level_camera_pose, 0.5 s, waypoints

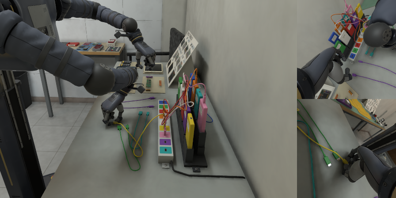R -147 529 839, 0 100 0, -76 0 -65, 0, tips 18 36 106, 19 59 107, 6 43 69, -10 40 61, -21 40 55. L -15 352 1038, 0 100 0, -79 0 62, 14, tips 17 -26 106, 17 -67 108, 7 -43 74, -10 -40 66, -21 -39 59. Base. Camera 1265, 0 44 90, 100 -1 0
R463632460500600500424500435000t500500500i500500500m500500500r500500500l500500500 L496588510500600500421500562014t500500500i500500500m500500500r500500500l500500500 B500500500

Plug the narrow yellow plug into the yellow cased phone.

R464622459500600500418500442000t502517489i503484491m500500495r500501496l500501497 L496587507501600500422501563014
